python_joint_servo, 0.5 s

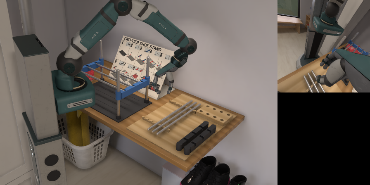R joints 21 36 93 84 -149, 442 -176 233, -11 -29 -95, -70 70 -13, 32, tips 15 23 124, 24 70 125, 6 70 125. Torso joints 698. Base. Camera -290 -1240 929, 43 76 -48, 88 -48 2
arm.servo_j([0.358, 0.625, 1.623, 1.469, -2.603])
arm.gripper.move(0.032)
arm.move_thumb(0.015, 0.023, 0.124)
arm.move_index(0.024, 0.070, 0.125)
arm.move_middle(0.006, 0.070, 0.125)
torso.move(0.698)
base.move(0.000, 0.000, 0.000)

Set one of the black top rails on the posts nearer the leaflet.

arm.servo_j([0.460, 0.921, 1.267, 1.425, -2.378])
